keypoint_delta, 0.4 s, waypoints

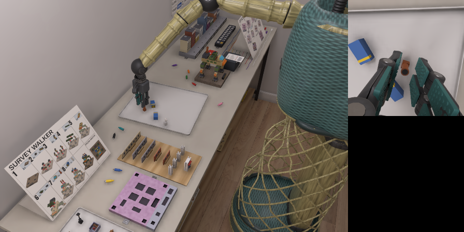R -173 1111 1392, 1 100 0, -78 1 63, 25. Base. Camera 1188, 0 66 75, 100 -1 0

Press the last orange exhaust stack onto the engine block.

R498509498498500500498499500 B500500500
